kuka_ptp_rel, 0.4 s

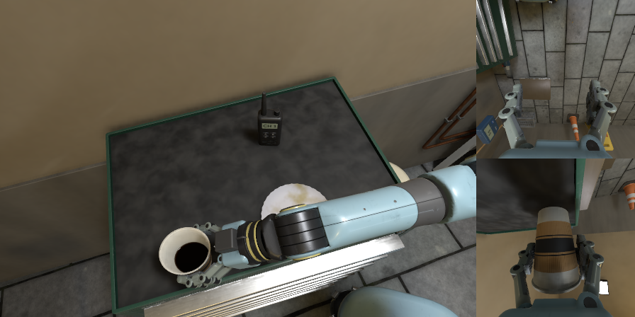R joints 9 13 85 -3 -37 19, 609 -375 86, 83 -18 -53, 22 98 1, 71. L joints 50 0 54 0 -104 0, 618 241 163, 0 0 -100, 0 100 0, 104. Torso joints 702. Camera 513 -234 639, -7 -50 -86, -96 26 -7

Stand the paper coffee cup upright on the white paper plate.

R: PTP_REL {A1 -13.86, A2 3.28, A3 16.07, A4 -7.37, A5 -5.08, A6 12.95}
R: GRIP(68.4)
L: PTP_REL {A1 0.18, A2 0.03, A3 -0.42, A4 0.03, A5 0.21, A6 -0.01}
